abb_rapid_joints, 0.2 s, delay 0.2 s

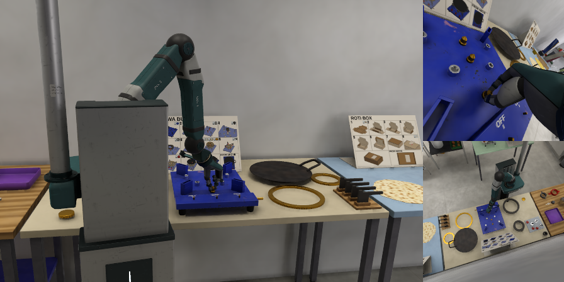R joints 66 37 138 -32 0, 240 -375 884, 0 0 -100, 40 -92 0, 3, tips 15 35 125, 17 60 126, 7 45 70. Torso joints 708. Base. Camera -1115 62 1464, 92 -29 -26, -29 -96 3
MoveAbsJ [66.3,36.7,138.1,-31.8,-0.1], vmax, fine, tool0;
g_MoveTo 2.7;
Set_thumb [15.4,34.6,124.6];
Set_index [17.2,59.6,125.5];
Set_middle [7.0,45.1,69.6];
Set_torso [708.1];
Set_base [0.0,0.0,0.0];

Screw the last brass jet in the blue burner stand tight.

MoveAbsJ [66.3,36.7,138.1,-31.7,-0.1], vmax, fine, tool0;
g_MoveTo 6.2;
Set_thumb [6.4,33.6,124.4];
Set_index [24.6,61.9,125.2];
Set_middle [6.9,45.0,68.8];
Set_base [0.1,0.0,0.0];
